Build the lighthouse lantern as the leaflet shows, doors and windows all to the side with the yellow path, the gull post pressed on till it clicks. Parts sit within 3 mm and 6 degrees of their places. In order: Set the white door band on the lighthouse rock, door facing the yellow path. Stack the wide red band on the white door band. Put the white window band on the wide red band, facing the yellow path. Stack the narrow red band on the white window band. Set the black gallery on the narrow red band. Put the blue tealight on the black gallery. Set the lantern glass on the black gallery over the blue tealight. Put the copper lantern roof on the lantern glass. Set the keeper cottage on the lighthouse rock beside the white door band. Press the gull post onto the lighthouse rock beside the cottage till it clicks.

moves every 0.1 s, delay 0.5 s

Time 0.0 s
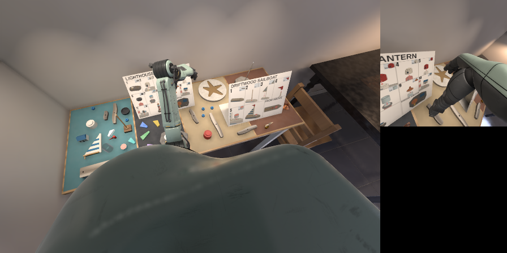C563 R489655399498599515564490576115t519487648i527625649m505626650r484626645e486650294 E468563

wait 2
Ri501500500m501500500r500488501
Ri502500500m502500500r500451492
Ri503500500m502500500r502430465
Rm502500500r503441438
Rr504473445
hold
Rr500500491
Ri500499500
R494500498502499502500t500504501i500494501m500496500
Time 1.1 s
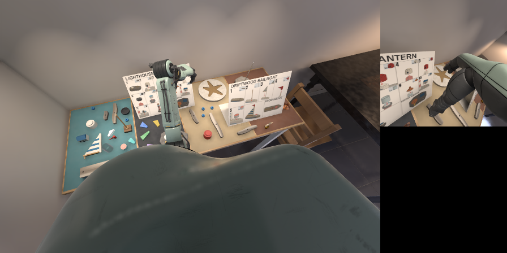C563 R489655399498599515564490576115t519487648i529625649m507626650r483575635e486650294 E468563

R484499494504498506500t500507501i500491501m500493500
R471499489507497510500t500510501i500489500m500490500
R460499485510496513500t500510500i500490500m500489500
R452500482511495515500t500510500i500496500m500489500
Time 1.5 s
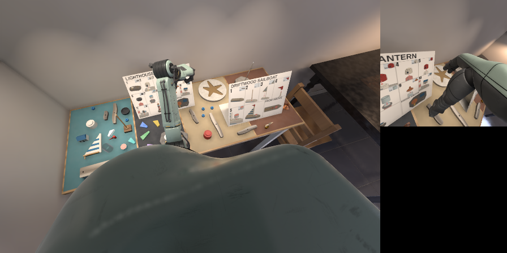C563 R489655399498599515564490576115t519487647i530625649m508626650r487548580e486650294 E468563

R448500482511495515500t500504500i500496500m500495500
R446501482510495514500t500504500i500496500m500495500
R445501483508495513500t500504500i500498500m500498500
R445502483506495511500t500515500i500495500m500493499r500500497
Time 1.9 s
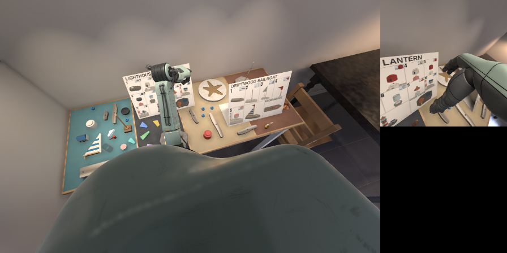C563 R482655397489597521563490577103t520494649i530615650m508619650r487548580e485652289 E468563

R445502483505496509500t500502500i501499500m500499500r499500500
R446503483504496507500t500507500i500495500m500496500r500500499
R445503484503495506500t500494500i500501500m500502501r500500502
R445504484501496504500
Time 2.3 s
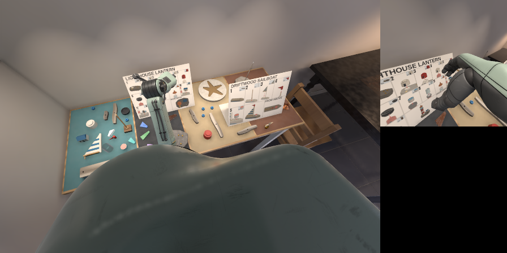C563 R458655390467588535559491580087t520503649i530608650m508609650r487548580e484658276 E468563

R445505483501496503500i500503500m500502500r500500501
R444506484501496503500
R444506484500496503500
R445507483500497503500
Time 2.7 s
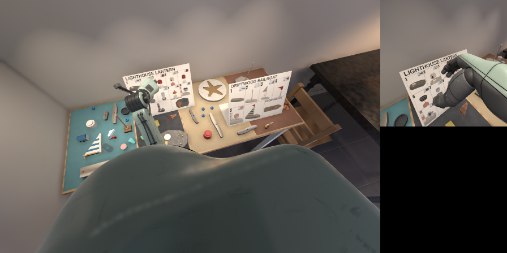C563 R433655382454579539555492583075t520510649i531605650m508605650r486548579e481660268 E468563

R445508484500497503500
R445509484500496503500
R445509484500496502500
R445510484501497502500
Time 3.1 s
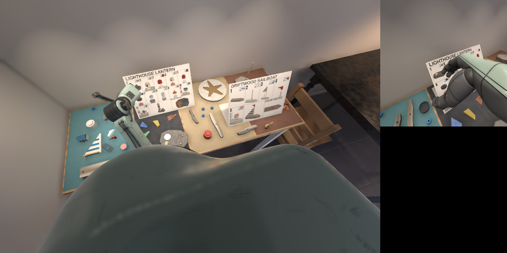C563 R408657374447576538551493586081t520506649i530606650m508606650r487548580e474659267 E468563

R445510484501497503500
R449510484500497503500
R456509486500497502500
R467507490
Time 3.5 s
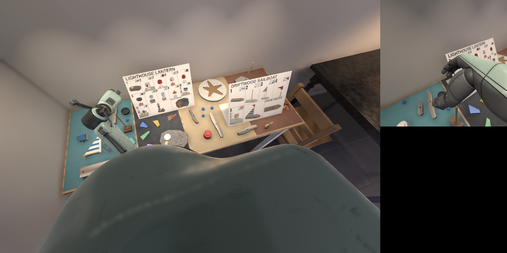C563 R383661367443574535547494588081t520506649i531606650m508606650r487548580e465656267 E468563

R478505494500498501500
R488502497
hold
hold
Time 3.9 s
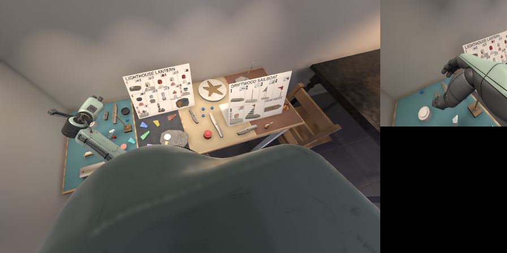C563 R359665360439572534544495590081t520506649i530606650m508606650r487548580e454652268 E468563

hold
hold
R500502500
R500508500e500508500
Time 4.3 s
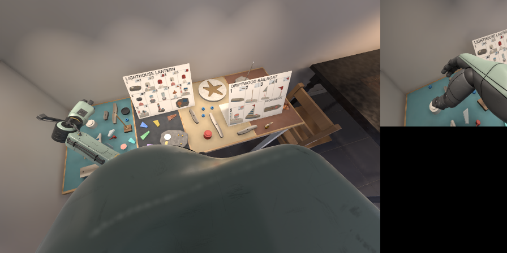C563 R348668356437571532541495591081t520506649i530606650m508606650r487548580e448649268 E468563

R500515500e500516500
R500521500e500520500
R500524500e501520500
R500524500e501520500
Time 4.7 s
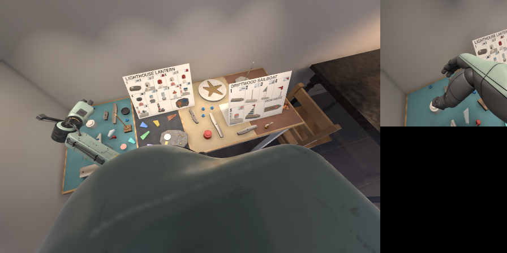C563 R347667356437571532541496591081t520506649i530606650m508606650r487548580e448649268 E468563

R500521500e500520500
R500519500e500520500
R500519500e500520500
R500519500e500520500
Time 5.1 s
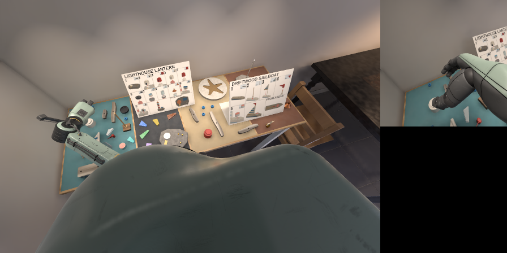C563 R347668356437571532541496591081t520506649i530606650m508606650r487548580e448649268 E468563

R501519500e500520500
R501518500e500520500
R500516500e499520501
R500511500e499517501
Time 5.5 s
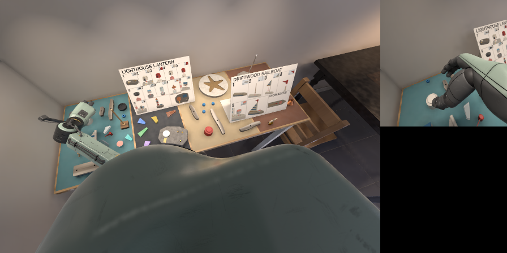C563 R347669356437571532541496591081t520506649i530606650m508606650r487548580e448649268 E468563

R500505500
hold
R500500500
hold
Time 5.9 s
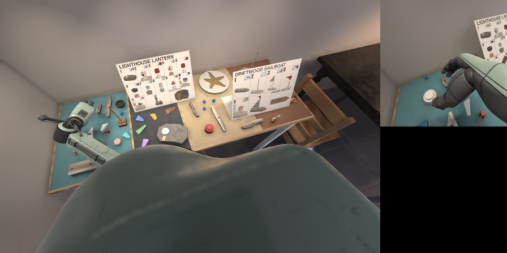C563 R348669356437571532541496591081t520506649i530606650m508606650r487548580e448649268 E468563

hold
R499506497499503502500
R498510495498506503500
R498509495499505503500
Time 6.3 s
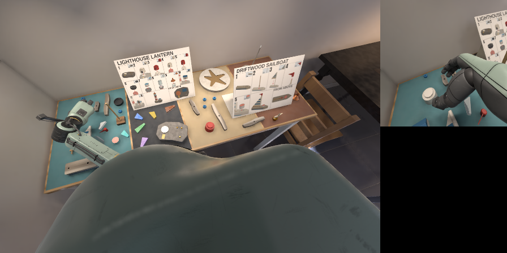C563 R348667356437571532541496591081t520506649i530606650m508606650r487548580e448649268 E468563

R498507496499504503500
R500505498
R500502499
R500501499499501500500
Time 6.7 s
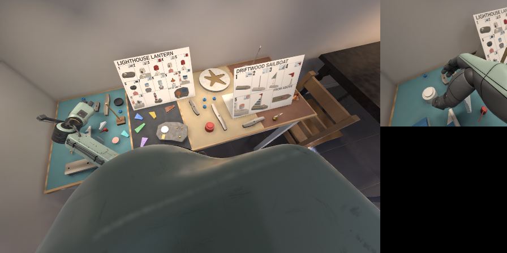C563 R347669355437570533544497590081t520506649i530606650m508606650r487548580e448649268 E468563

hold
R500500500500500500500
R500501500
hold
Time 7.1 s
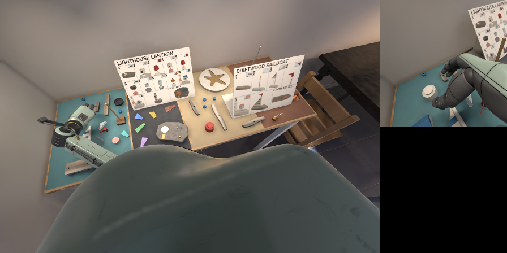C563 R347672354436568536549500587081t520506649i530606650m508606650r487548580e447649267 E468563

hold
R496508507500497500500t500501500i500499500m500499500
R491516514500495500500t500502500
R484523517500495500500t500507500i500497500m500496500r500500498
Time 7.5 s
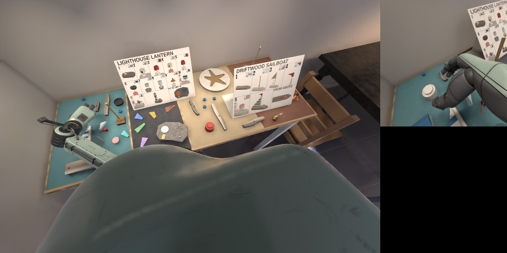C563 R347672354436568536549500587081t520506649i530606650m508606650r487548580e447648267 E468563

R478527518500495500500t500502500m500497500r500501500
R476525516t500502500r500500501
R477521512t500507500i500496500m500496500r500500498
R482516508t500501500i500498500m500498500r500499500
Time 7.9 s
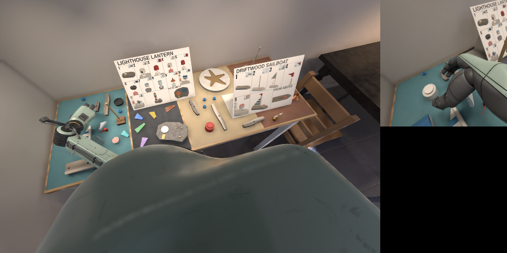C563 R345675356435568534547500588080t520507649i530606650m508606650r487548580e446648268 E468563

R487511505t500503500i500496500m500495500
R493506503500499500500t500503500i500495500m500495500r500500502
Rm500495500
Rt500504500i500495500m500495500
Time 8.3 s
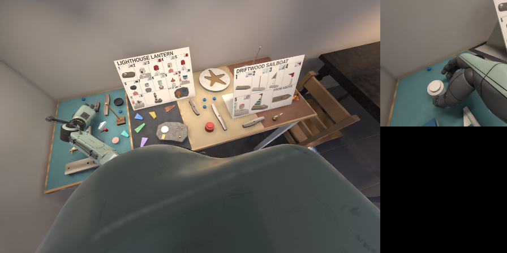C563 R334686363434568530542500591072t520512649i530603650m508602650r487549579e437639275 E468563

R500500500t500503500i500495500m500495500
Rt500504500i500495500m500495500
Ri500495500m500495500
Rt499499500i500495500m501500500
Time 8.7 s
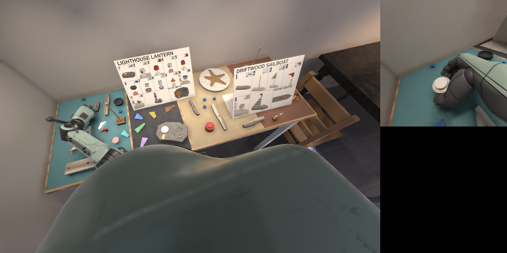C563 R331690365433568530541500591063t520515649i530598650m508597650r487548580e432634278 E468563

Ri500495500
Rt500501500i500499500m500499500
Rt500508499i500498499m500496499r500500499
Rt501514498i500496499m499493498r500500496
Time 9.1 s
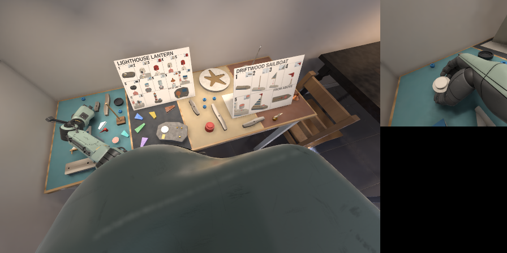C563 R331690365433568530541500591055t520518649i530592650m508592650r487548580e432634278 E468563

Rt501518498i499493499m500492498
Rt501516498r500500496
Rt501516498i499492499m500491498r500500497
Rr500500497
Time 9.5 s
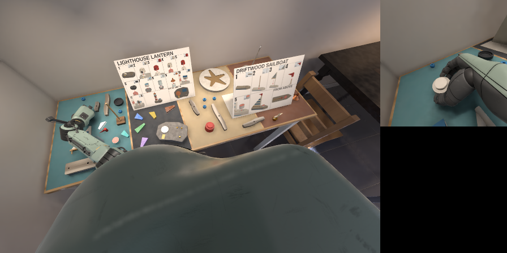C563 R331690365433568530541500591054t520517649i531589650m508591650r487548580e432634278 E468563

Rr500500497
Rr500501497
R500499500
R502491501r500501497
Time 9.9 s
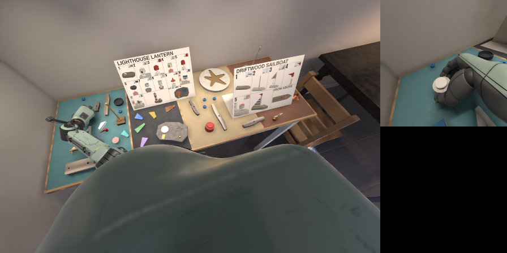C563 R331690365433568530541500591051t520519649i530589650m508591650r487548575e432634278 E468563

R505480503500499499500
R512471508499498497500r500501497
R520467512498496496500
R526465514498495495500
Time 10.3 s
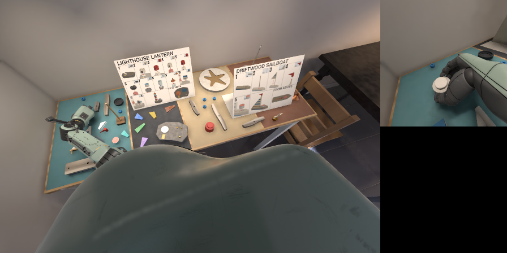C563 R331690365433568530541500591051t520519649i530588650m508590650r487549571e432634278 E468563

R533463517498494494500r500501499
R540461519497493493500
R545464519497492493500
R548466518498492494500
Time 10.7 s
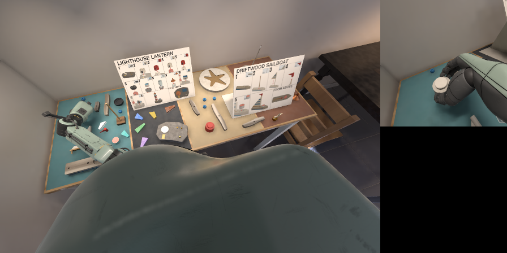C563 R335680367435571528539500592051t520519649i530588650m508590650r486550568e435637278 E468563

R553471514499493496500
R556476510500495498500
R558481506500495500500
R559485503500495502500
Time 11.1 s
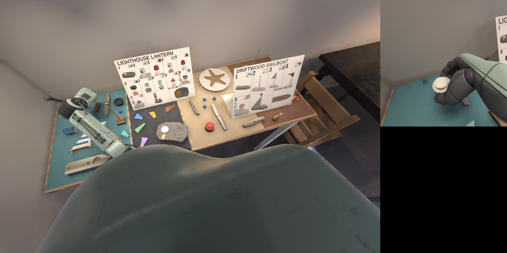C563 R353662375440578517528500596051t520519649i530588650m508590650r486551567e446642282 E468563

R561488500500496503500
R561490499500497503500
R561491499500496504500
R562492498500496505500
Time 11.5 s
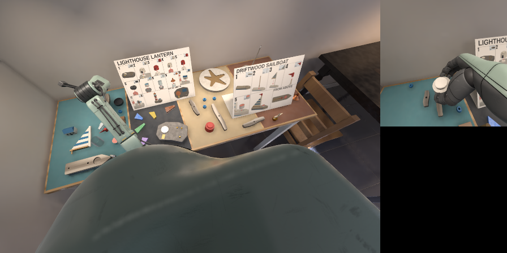C563 R374652379442581512520500598051t520519649i530588650m508590650r486551567e455646285 E468563

R563493498500496505500
R562494499500496504500
R562495500500495504500
R560495500499495505500
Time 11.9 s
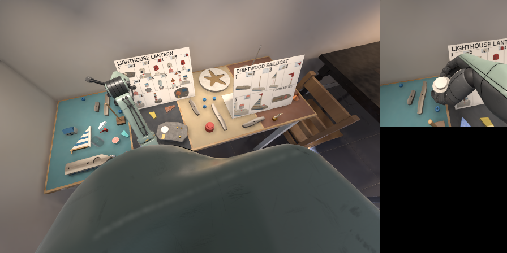C563 R400646379438578509514500599051t520519649i530588650m508590650r486551567e470652282 E468563

R555496500499496505500
R547496500500497503500
R533497501500497502500
R519499501
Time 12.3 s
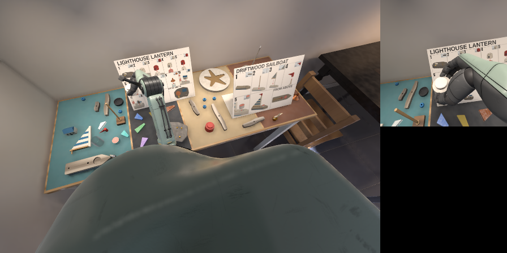C563 R427643378432573505506499600051t520519649i530588650m508590650r486551567e484656279 E468563

R508500501499500501500
R502500500499500500500
R500500500
hold
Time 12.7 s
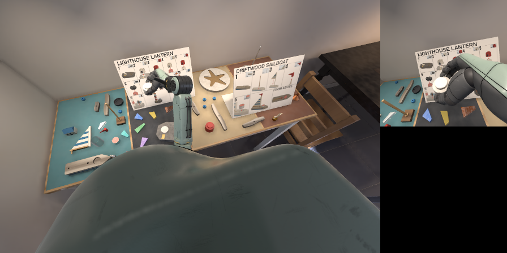C563 R450640377428569501500499600051t520519649i530588650m508590650r486551567e494657279 E468563

B500500501
B499500505
B497500512
B495500520
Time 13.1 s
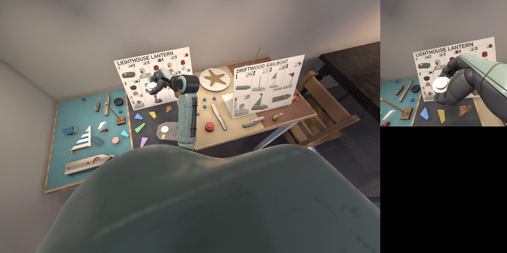C563 R453640378427568499499500600051t520519649i530588650m508590650r486551567e496657280 E468563

B493500527
R499499499 B491500534
B490500540
R499500499 B488500546
B487499551
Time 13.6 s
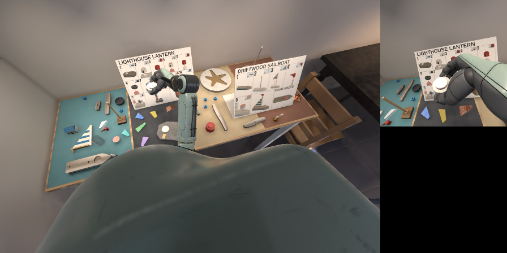C563 R453640377427568499499500600051t520519649i530588650m508590650r486551567e496657279 E468563

B486499556
B485499559
B484499562
B483499565
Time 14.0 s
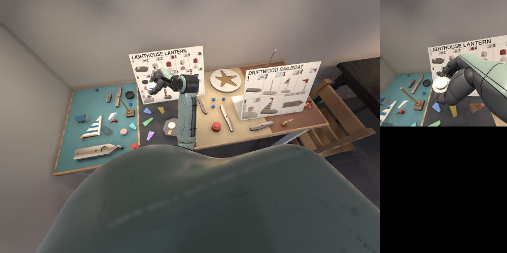C563 R453640377427568499499500600051t520519649i530588650m508590650r486551567e495657279 E468563

B483499566
B483499566
R499500500 B483499566
B483499565
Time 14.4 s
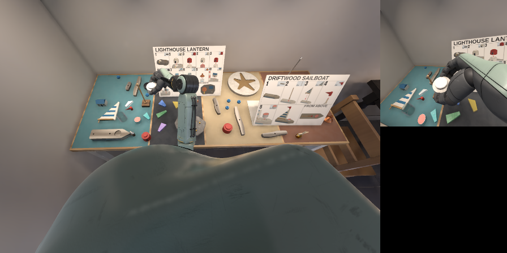C563 R453640377427568499499500600051t520519649i530588650m508590650r486551567e496657279 E468563

B484499563
R501499500 B484499560
B485499557
B486499552
